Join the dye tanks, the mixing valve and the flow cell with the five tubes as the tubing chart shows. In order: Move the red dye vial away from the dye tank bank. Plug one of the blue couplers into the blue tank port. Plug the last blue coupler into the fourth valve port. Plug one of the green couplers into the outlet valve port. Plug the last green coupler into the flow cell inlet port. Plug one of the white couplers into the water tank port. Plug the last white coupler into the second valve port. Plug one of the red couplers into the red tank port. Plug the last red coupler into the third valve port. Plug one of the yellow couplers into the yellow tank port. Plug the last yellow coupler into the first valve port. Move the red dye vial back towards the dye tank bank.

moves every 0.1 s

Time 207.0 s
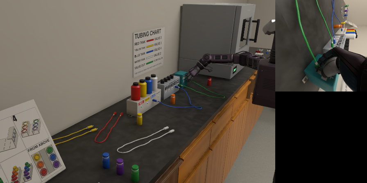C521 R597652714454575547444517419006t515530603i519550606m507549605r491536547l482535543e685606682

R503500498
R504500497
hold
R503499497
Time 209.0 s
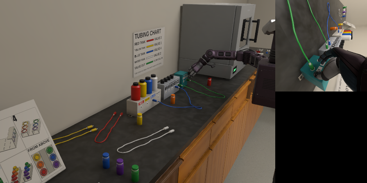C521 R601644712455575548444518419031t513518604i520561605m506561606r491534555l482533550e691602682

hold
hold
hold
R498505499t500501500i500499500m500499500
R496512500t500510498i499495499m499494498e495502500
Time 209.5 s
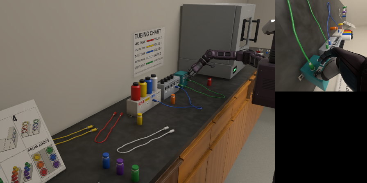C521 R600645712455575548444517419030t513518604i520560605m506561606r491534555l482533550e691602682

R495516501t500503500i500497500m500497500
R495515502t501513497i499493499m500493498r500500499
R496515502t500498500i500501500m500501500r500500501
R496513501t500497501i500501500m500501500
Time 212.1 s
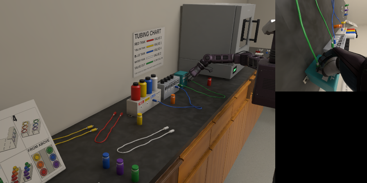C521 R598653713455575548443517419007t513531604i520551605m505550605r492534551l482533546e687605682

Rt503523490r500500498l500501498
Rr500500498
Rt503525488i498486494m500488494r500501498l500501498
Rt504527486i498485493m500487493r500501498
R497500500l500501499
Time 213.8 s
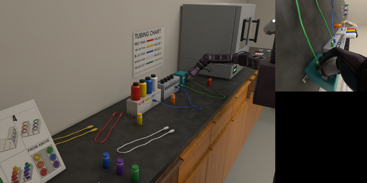C521 R597652714455576547444517419007t517532604i520552605m506551605r492536547l482535543e683606682

R492503503
hold
hold
R495502501
R498501499
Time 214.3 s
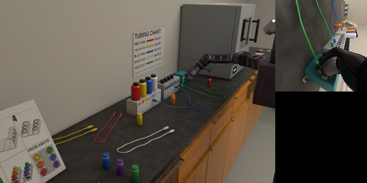C521 R597652714455576548444517419007t517532604i520552605m506551605r492536547l482535543e684606682

R500500497
R502499495
hold
hold
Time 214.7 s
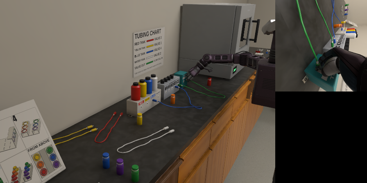C521 R597652714455575548443517419007t515532604i519552605m506550605r492536547l482535543e686606682

hold
Rt501514495i499492498m499493497
Rt501500500i500499500m500499500
Rt500498500i500502500m500502500
Rt500497500i500504500m501505500
R501500498t499489500i500511500m500512500r500500501l500500501
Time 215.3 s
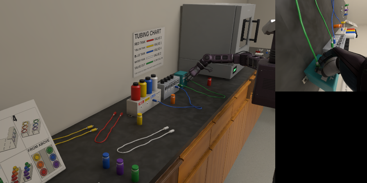C521 R597652713455575548443517419012t515528604i519554605m506552605r492536547l482535543e686606682

Rt498488500i500508500m500509500r500497503l500500503
Ri500504500r500498505l500499503
Rt498496500r500499503l501498505
Rr500500502l501498503
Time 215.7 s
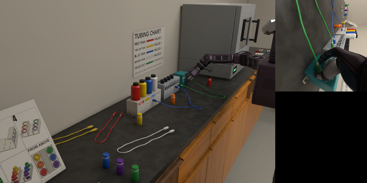C521 R597652713455575548443517419031t513517604i519561606m506561605r492534551l482534546e686606682

Rm499500500r500501503l500499502
Rl500500501
Rr500500503l500500501
R501494498l500500501
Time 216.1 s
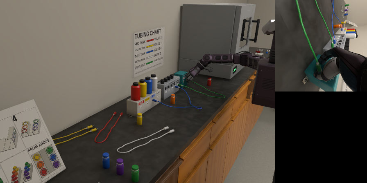C521 R598652713455575548443517419031t513517604i519561606m505561605r492535554l482533549e686606682

R503485497
R506478496r500500501l500500501
R508476494e512488501
R508483494e510490502
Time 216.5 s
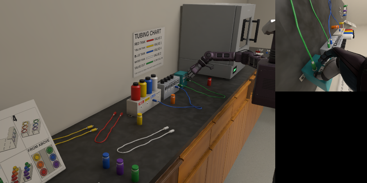C521 R599646712455575548443517419031t513517604i519561606m505561605r492534555l482533550e689603682

hold
R501497498
hold
hold
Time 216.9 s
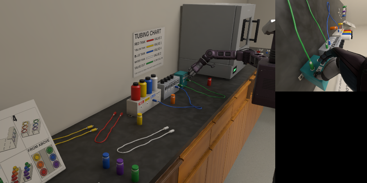C521 R601644712455575548443517419031t513517604i519561606m505561605r492534555l482533550e691601682

hold
Rt500497501i500504501m500496499
Rt500489501i498513501m499486490
Rt500479500i496522500m499476472
Rt500476498i494523497m500481464
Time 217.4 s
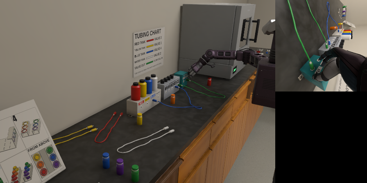C521 R600644712455575548443517419040t512508606i518574607m504546594r492534555l482533550e691601682

Rt500482498m501491470
Rm501498486
Rm501499495
Rm500500497
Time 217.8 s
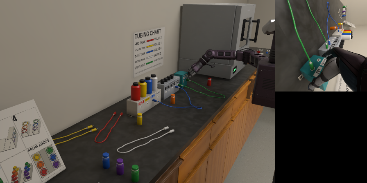C521 R600644712455575548443517419060t512490603i513589604m505536564r492534555l482533550e691601682

hold
hold
R503499496499504500500t500513501i499484502
R507499493499508500500t500516501i499482502
R511498491499512500500i500484501
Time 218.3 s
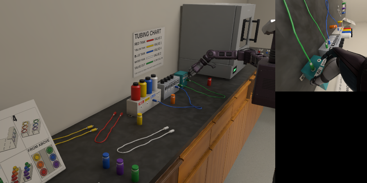C521 R602644711458576550438517423040t513502605i512574606m505537562r492534555l482533550e693601682

R512498490498514501500t500511500i500489500
R511498491498513501500t500513500i500489500
R507498492498510500500t500513500i500488500
R504499495t500511500i500494500
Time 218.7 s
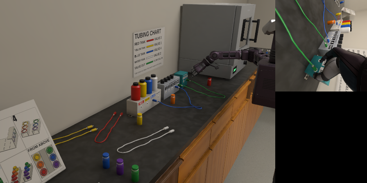C521 R606643708466577554427514434020t513516605i513561606m505537562r492534555l482533550e699599682

R501499497500502500500t500499500
Rt501506499i501490498m500500499r500500499l501500499
Rt500502500i500498500m501500500r500499500l501500500
Rt501511498i501490498m500500499r500500499l500500499
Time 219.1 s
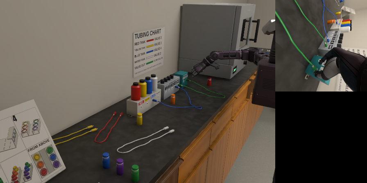C521 R606643708467577554426514434013t513521604i513555605m506537562r492534555l482533550e699599682

Rt499501500i499503500m500500501r500500501l500500501 B500501500
R500500499t500499500 B499504499
Ri499505501 B497509497
B496515495
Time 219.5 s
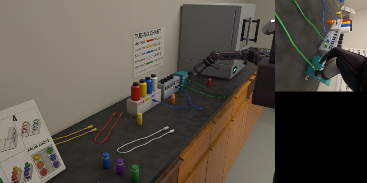C521 R606644706467577554426514435013t513521604i513557605m505537563r492534556l482533550e699599680

B495520494
B494525492
B492530491
B491534489
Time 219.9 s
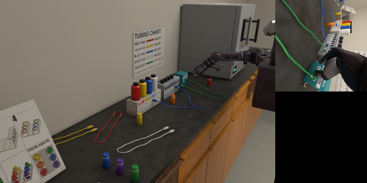C521 R605643697468577555424514436014t513521604i512557605m505537563r492534556l482533550e698599670

B490538488
B489543486
B488546485
B487550484
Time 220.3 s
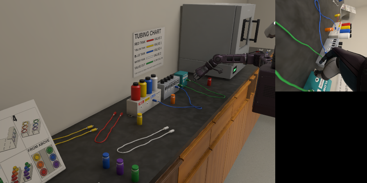C521 R605643684470577556422514439014t513521604i512557605m505537563r492534556l482533550e696599653

B486555483
B485559482
B485561481
B484564480
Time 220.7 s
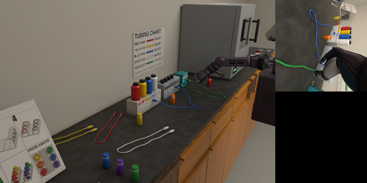C521 R602643662474577558418514444014t513521604i512557605m505537563r492534556l482533550e692599629

B483567479
B483568479
B483571478
B482573477
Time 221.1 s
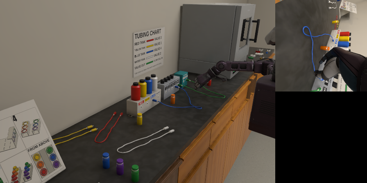C521 R598643640477577560415514449014t513521604i512557605m505537563r492534556l482533550e685599601

R499499498 B482574476
B482574476
B481575477
B481576476
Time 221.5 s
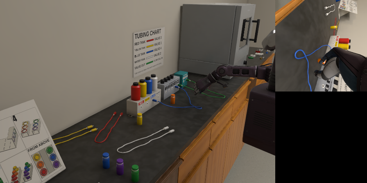C521 R591643616481577561412514455014t513521604i512557605m505537563r492534556l482533550e676599571

B481576476
B482575476
B481575477
B482573477
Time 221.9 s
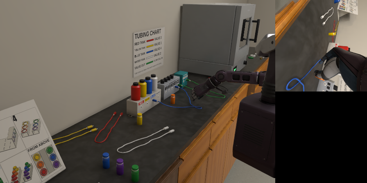C521 R583643591486577562409514461014t513521604i512557605m505537563r492534556l482533550e665599541

B482572478
B483570478
B483569478
B483566479
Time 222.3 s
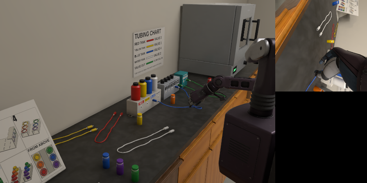C521 R576643572489577563407514467014t513521604i512557605m505537563r492534556l482533550e653599514

B484563480
B485559482
B486556483
B487552484
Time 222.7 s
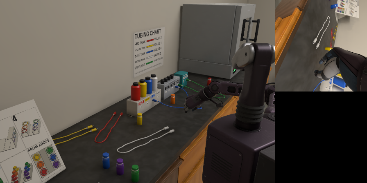C521 R566643552493577564405514472014t513521604i512557605m505537563r492534556l482533550e641599491

B488549484
B488545485
B489540487
B491536489
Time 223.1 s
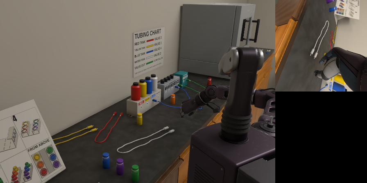C521 R559643539496577564404514476014t513521604i512557605m505537563r492534556l482533550e631599474

B492532490
B493527492
B494522493
B496517495
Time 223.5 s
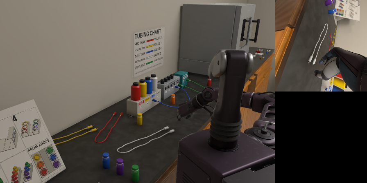C521 R554643531497577564403514479014t513521604i512557605m505537563r492534556l482533550e624599464

B497512496
B498507498
hold
hold
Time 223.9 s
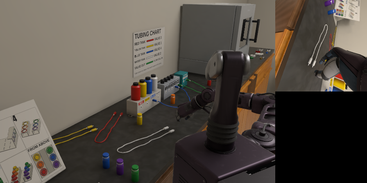C521 R553643530498577564403514479014t513521604i512557605m505537563r492534556l482533550e622599462

hold
hold
hold
R496498501500504500500
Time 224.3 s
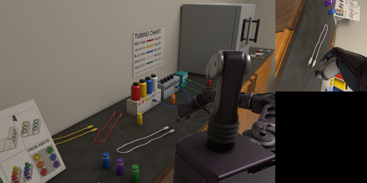C521 R553643530498577564403514479014t513521604i512557605m505537563r492534556l482533550e622599462

R494497505499508501500
R490495510499513502500
R487494513499517502500
R485493514499519502500
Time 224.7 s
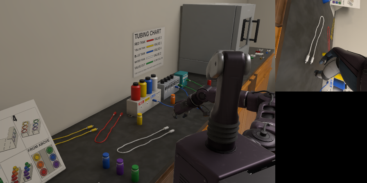C521 R550642534508578562401512497014t513521604i512557605m505537563r492534556l482533550e618597464

R485493514498519502500
R486493513499519502500
R486494513499519503500
R487496511499519503500
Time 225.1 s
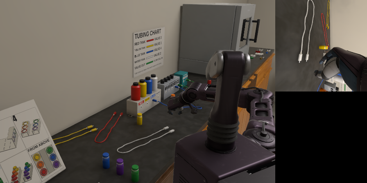C521 R545640540520580556403509522014t513521604i512557605m505537563r492534556l482533550e610595468

R488499508499519503500
R490503504500520502500e483498506
R492507500500520503500e484499506
R494511496500519503500
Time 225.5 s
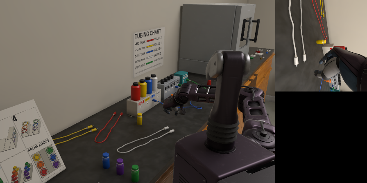C521 R542641542531582549412506547014t513521604i512557605m505537563r492534556l482533550e603595471

R495515493500519503500
R496517491500519503500
R495517491501519503500
R495516491501519503500
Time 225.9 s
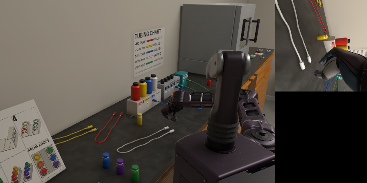C521 R541648539539583540427502568014t513521604i512557605m505537563r492534556l482533550e599598473

R495515492501517503500
R497512493500514502500
R498509494500510501500
R499504496500506500500
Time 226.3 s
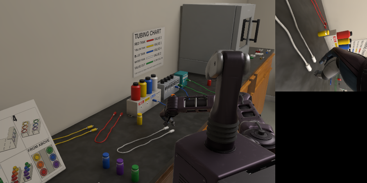C521 R540653537543584533439500579014t513521604i512557605m505537563r492534556l482533550e594601474

hold
hold
hold
R500508499
R501517499501499501500
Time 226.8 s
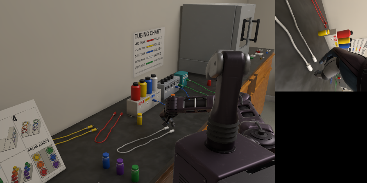C521 R540654536544584532440500580014t513521604i512557605m505537563r492534556l482533550e594601474

R501521499e500507500
R501519499e499506500
R499515499
R499513499
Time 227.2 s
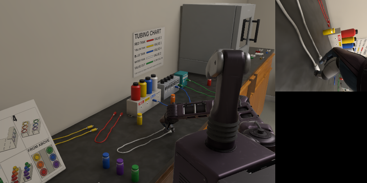C521 R540662537543584533440499580014t513521604i512557605m505537563r492534556l482533550e593604474

R499508499
hold
hold
Rt501505500i501495500
hold
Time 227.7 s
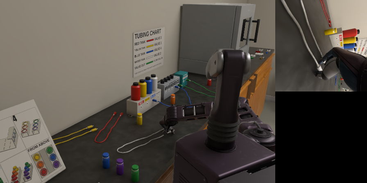C521 R540663537543584534440499580013t512521604i512557605m505537563r492534556l482533550e593605474

Ri501494500
R501503499t501504500i501493499
Rt500503500
R501502498t501503500i501493499
